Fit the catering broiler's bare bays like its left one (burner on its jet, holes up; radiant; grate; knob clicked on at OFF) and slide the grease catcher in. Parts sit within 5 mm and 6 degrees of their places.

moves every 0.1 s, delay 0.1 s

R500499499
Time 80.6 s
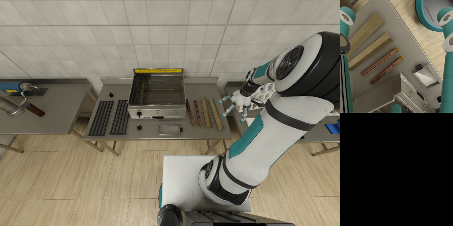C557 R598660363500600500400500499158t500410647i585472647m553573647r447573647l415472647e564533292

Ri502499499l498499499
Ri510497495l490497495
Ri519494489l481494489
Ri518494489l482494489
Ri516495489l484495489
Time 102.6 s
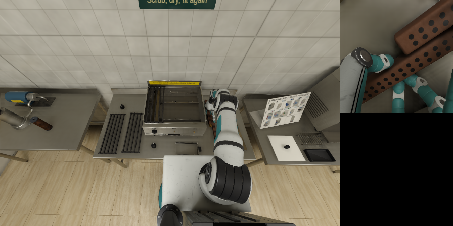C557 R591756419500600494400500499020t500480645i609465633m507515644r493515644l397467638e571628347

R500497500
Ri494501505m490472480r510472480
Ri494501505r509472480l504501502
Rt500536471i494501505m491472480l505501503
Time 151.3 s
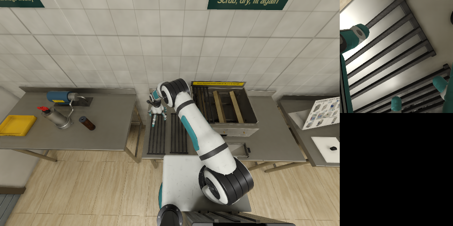C557 R474739397501600500600499501121t500432647i613463629m540555647r460555647l387463629e507601338

hold
hold
hold
R501507500500501501500
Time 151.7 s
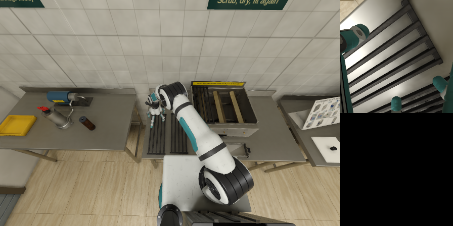C557 R472741397501600500600499501121t500432647i613463629m540555647r460555647l387463629e506602338

R500516500
R501517500
R501514499
R501512499
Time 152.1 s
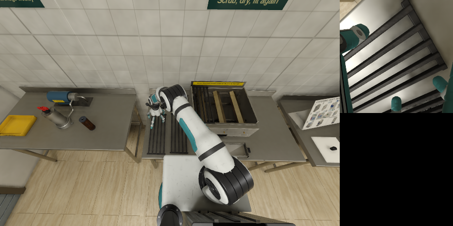C557 R472747397500600500600500500121t500432647i613463629m540555647r460555647l387463629e506608339

R501512499
R501512499
R501512499
R501511499
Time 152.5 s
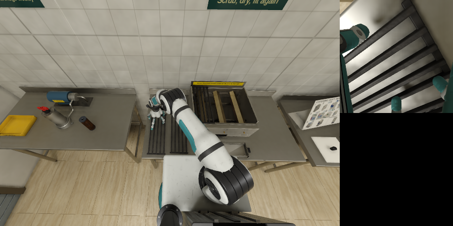C557 R472753397500600500600500500121t500432647i613463629m540555647r460555647l387463629e506614339

R501509499t500504500m500499500r501499500
R501506499t500507500m498497500r503496500
Rt500510500m496494500r505494500
Rt500498500m494491500r507491500
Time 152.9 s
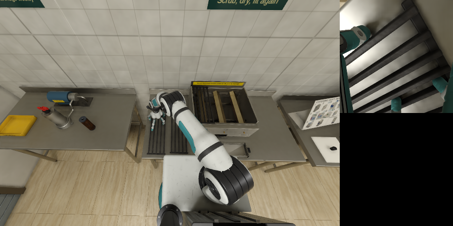C557 R472756398500600500600500500118t500435647i613463629m540555647r460555647l387463629e506617339

Rt500505500i499500501m496495500r504495500l501500500
R501502498t500524497i497501503m488483499r512483499l503501503
Rt500542490i494502505m479472495r520472495l505502505
Rt500546486i493502506m477468492r523467492l506502505
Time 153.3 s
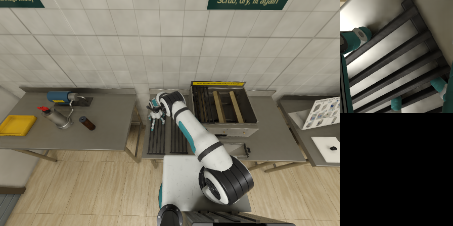C557 R471756398501600500600499500109t500438647i611464631m536551646r464551646l389464631e505617339

Rt500548483i494502505m477464489r524464489l506502505
Rt500548484i494502505r522463489l506502505
R502498498502500501500i494502505m480463489r520462489l506502505
R502494497503500501500i494502504m481462489l506502504
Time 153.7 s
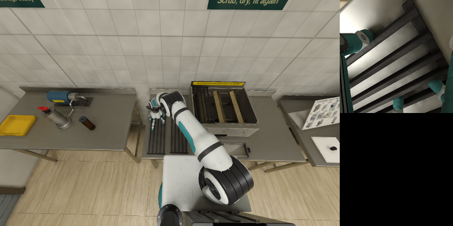C557 R471756398501600500600499500105t500439646i604466637m532551646r467551646l396466637e505616339

R501489497504499502500i497501502m483462489r518462489l504501503
R501485498505499502500m484462490
R500481498506500501500t500546485m485462490r516461490l503501502
R500479497506500501500m486462490l501501501
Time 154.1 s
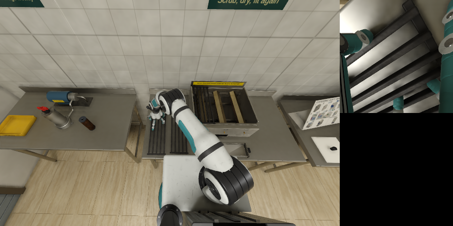C557 R472753396500600506600500500105t500439646i597469642m531551646r468551646l400467640e505609337

R502476496507499501500
R505478497507500501500m487462490r514461490
R511485502504503501500
R515492508501505501500m489462490r513461490
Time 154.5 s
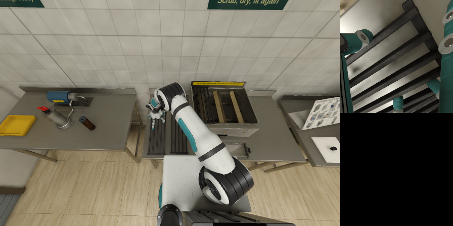C557 R473746396500599515600500499105t500439646i597469642m532550646r467551646l401467640e505600337

R512494516
R505494522
R501495525m491461490r513461490
R501495525
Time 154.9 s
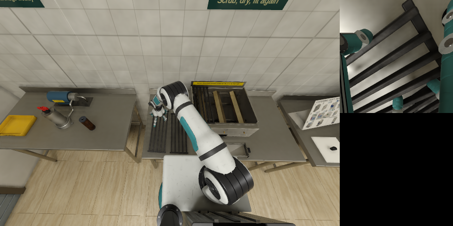C557 R477745403501599514600499495105t500439646i597469642m531550646r467550646l401467640e508604339

R502494525m492461491r512461491
R502494524
R502496520t500547485m493461491r511461491
R501497517
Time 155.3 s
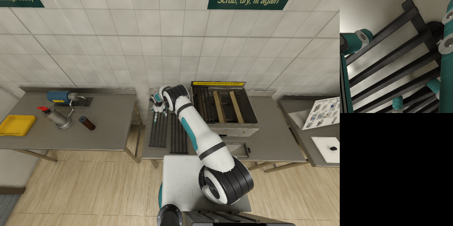C557 R478745414501599514600500495105t500438646i597469642m532550646r467550646l401467640e510611341

R501500510499500502500t500548484m494460490r510460490
R501503506498500502500
R501505503497499501500
R501508501497500501500t500538491i502499499m492469494r511469494l498500499
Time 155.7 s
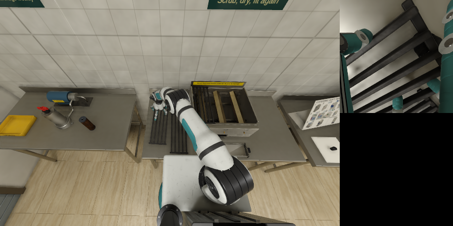C557 R478748418501599511600500495105t500438646i597469642m532550646r466550646l401467640e511619341

R501508499498500501500t500513499i501500500m497490500r503490500l500501500
Rt500499500m501500500r500500501l501500500
Rm501500500r500501500
Rm502500500r499500500l499500499
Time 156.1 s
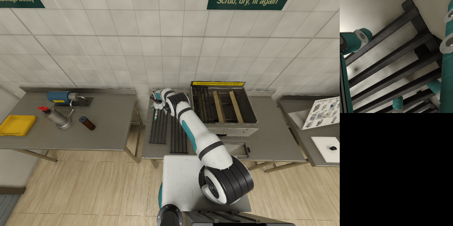C557 R477749420501600509600500495108t500436646i597469642m532552646r466552647l403467641e512623342

R502503497t500499500l498501499
Rt500498500m503501501r498501500
Rt500495500i507497495m506503501r495502500l490499493
Rt500496500i509497493m508503500r494502500l485498489
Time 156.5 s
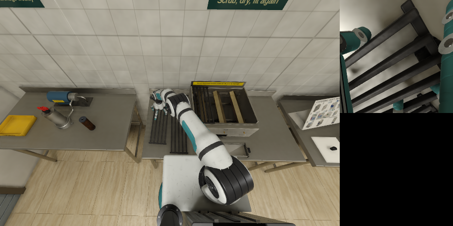C557 R477749419500600509600500494112t500435646i596469643m534553646r465554646l404466642e512623342

Rt500499500i513496490m508503500l485499489
Ri509497492r499500500l490499492
Ri507498494m505502500l493498494
Rl496498496
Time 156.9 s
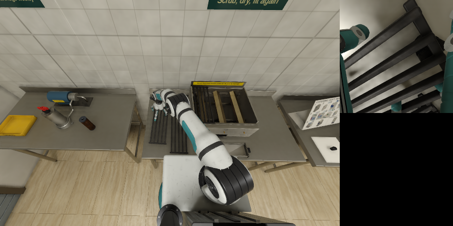C557 R477750419501600509600500495119t500433646i605466636m541554647r460555646l391466633e512623342

Ri504498496m502502499
hold
Rm500502499l497499497
Ri505499496m499503499
R501498497t500500501m499503500
R501494492501500501500m498503500
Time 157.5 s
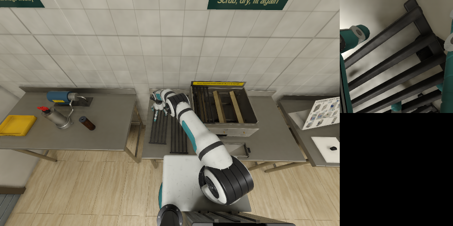C557 R478750419501600509600500495119t500433646i606465635m542554646r461554647l389464631e512622342

R501491485502500501500i504499497l498499498
R500493476i504499496m498502500
R499499469i504499496m499500500
R498503468i503499497m499499500l500500499
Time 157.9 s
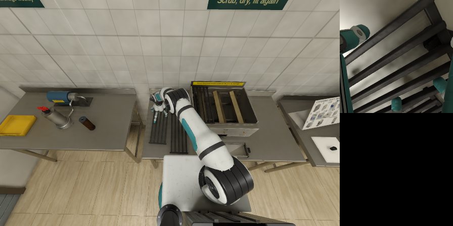C557 R477748411500599511600501495120t500433647i611464631m540556646r461554647l387464629e509611341

R498504470m500498500
R499505473
R499505476
R499506477l498499498
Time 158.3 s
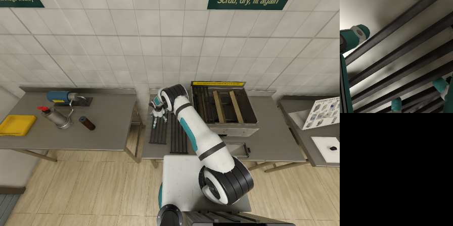C557 R477750399500599511600501495119t500433647i613464629m540555646r461554647l391465633e506605339

R499506478l498499498
R500505481
R500505484t500501499m498498500r501498500l496499496
R501503489t500505500m496496500r503496500
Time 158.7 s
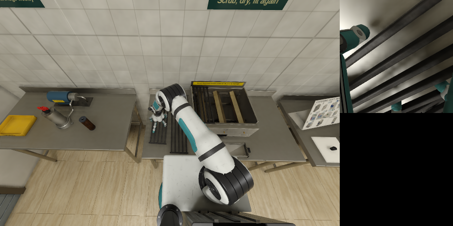C557 R476753390500599511600500495118t500433647i613464629m540554646r461554647l392465633e504604337

R501502493t500508500m499500500r499500500
Rt500510500
Rt500499500m498500500r500499500
R502501499t500512499i497500502m489485500r510485499l497499497
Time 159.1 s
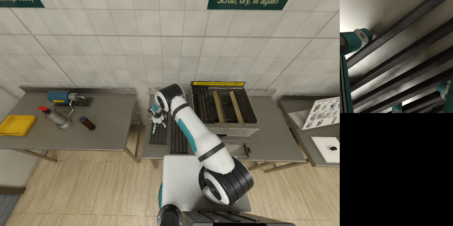C557 R476754388501599511600500495114t500439647i613464629m540554646r462554647l391465633e504604337

Rt500530494i494502505m479472496r520471495l500499500
Rt500544486i494502505m474464490r526463489l503501502
Ri494502505m479467491r522466490l505502504
R501495499t500548483i494502505m484465489r517464488l506502504
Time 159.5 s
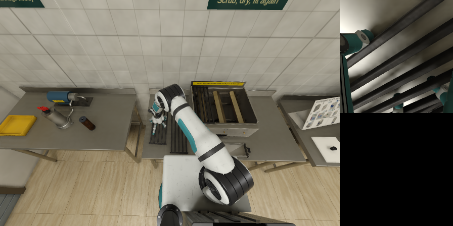C557 R476755388499599510600501495096t500440646i607465634m527547646r474547646l394465635e504604337

R503481500t500547483i494502505m493469492r507470492l506502505
R505466501t500540487i494502504m500476495r500476496l506503504
R515450504t500536490i494502504m493480496r506480496l506503504
R528437504t500534492i494503504m494482497r505481497
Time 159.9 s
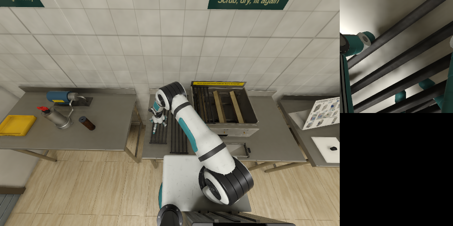C557 R478747387499599511600501495084t500442646i602466638m522541644r479541644l399466638e507594336

R539438506499499500500t500532492i494503504m496483497r504482497l506503504
R545446507t500531493i494503504m497483498r504483497l506504504
R548451507498500499500t500530493i494503504l506504504
R547451508498500499500t500529494i494504504r504483497l506504504
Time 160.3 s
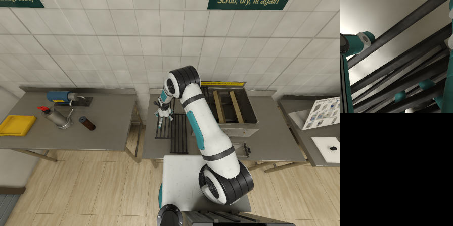C557 R495725390499599510600502496086t500442646i597467641m522542645r478542645l402466640e520574334

R547451508i494504504l506504504
R547452507499499499500t500528494m497483497
R548452507498499500500
R549454507
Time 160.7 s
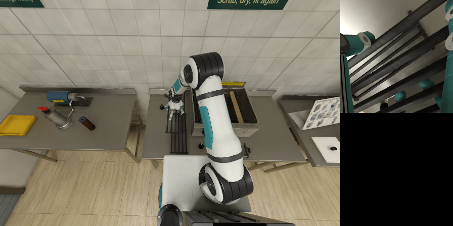C557 R515707394498600508600502497086t500442646i595467642m522543645r478542645l404467642e534560329

R552459508498500499500
R555465508
R559471509499499499500
R561477509498499499500
